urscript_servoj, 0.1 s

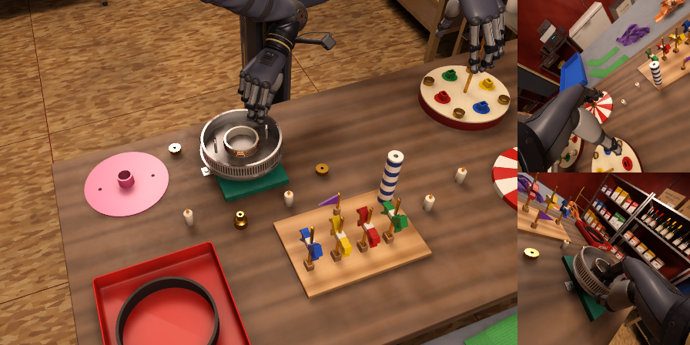R joints 119 30 -131 134 59 -106 149, 459 -242 70, 25 -30 -92, 61 -69 39, 17, tips 15 31 125, 24 63 126, 6 64 126, -10 40 66, -22 39 59. L joints 97 26 -67 88 63 -97 54, 613 99 248, 0 0 -100, -100 0 0, 96, tips 15 12 123, 21 -106 124, 4 -106 125, -13 -107 122, -28 -104 102. Torso joints 618. Base. Camera 1233 -533 833, -61 22 -76, 36 93 -2
servoj([2.0682, 0.5169, -2.2923, 2.3308, 1.0333, -1.8565, 2.5986]) # right
rq_move(209) # right
set_thumb([0.015, 0.031, 0.125]) # right
set_index([0.024, 0.063, 0.126]) # right
set_middle([0.006, 0.064, 0.126]) # right
set_ring([-0.010, 0.040, 0.066]) # right
set_little([-0.022, 0.039, 0.059]) # right
servoj([1.6915, 0.4571, -1.1632, 1.5321, 1.0963, -1.6940, 0.9479]) # left
rq_move(0) # left
set_thumb([0.015, 0.012, 0.123]) # left
set_index([0.021, -0.106, 0.124]) # left
set_middle([0.004, -0.106, 0.125]) # left
set_ring([-0.013, -0.107, 0.122]) # left
set_little([-0.028, -0.104, 0.102]) # left
set_torso([0.618])
set_base([0.000, 0.000, 0.0000])

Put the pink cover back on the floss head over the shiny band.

servoj([2.0891, 0.5264, -2.2784, 2.3355, 1.0497, -1.8599, 2.5798]) # right
rq_move(138) # right
set_thumb([0.015, 0.016, 0.125]) # right
set_index([0.024, 0.077, 0.126]) # right
set_middle([0.006, 0.078, 0.126]) # right
set_little([-0.022, 0.040, 0.059]) # right
set_base([0.000, 0.000, -0.0001])
